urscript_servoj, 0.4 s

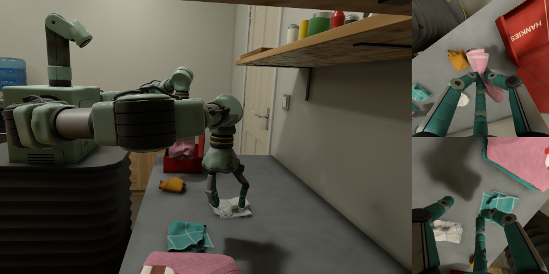R joints 100 42 -97 103 -117 107 37, 494 -210 130, -1 0 -100, -98 17 1, 38, tips 0 -61 146, 9 5 146, -9 5 147. L joints 100 58 -78 121 -122 132 108, 395 277 212, 0 0 -100, 0 100 0, 1, tips 0 15 147, 6 -1 148, -4 -2 148. Torso joints 301. Base. Camera 386 -898 443, 10 98 -20, 100 -9 4
servoj([1.7448, 0.7292, -1.6898, 1.7968, -2.0383, 1.8679, 0.6376]) # right
rq_move(186) # right
set_thumb([0.000, -0.061, 0.146]) # right
set_index([0.009, 0.005, 0.146]) # right
set_middle([-0.009, 0.005, 0.147]) # right
servoj([1.7496, 1.0040, -1.3587, 2.1122, -2.1373, 2.3053, 1.8804]) # left
rq_move(253) # left
set_thumb([0.000, 0.015, 0.147]) # left
set_index([0.006, -0.001, 0.148]) # left
set_middle([-0.004, -0.002, 0.148]) # left
set_torso([0.301])
set_base([0.000, 0.000, 0.0000])

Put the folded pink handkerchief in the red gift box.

set_thumb([0.000, -0.061, 0.147]) # right
set_index([0.008, 0.005, 0.147]) # right
servoj([1.8147, 1.1755, -1.4529, 2.0235, -2.1874, 2.3234, 1.5992]) # left
rq_move(227) # left
set_thumb([0.000, -0.004, 0.138]) # left
set_index([-0.019, 0.011, 0.130]) # left
set_middle([0.019, 0.011, 0.130]) # left
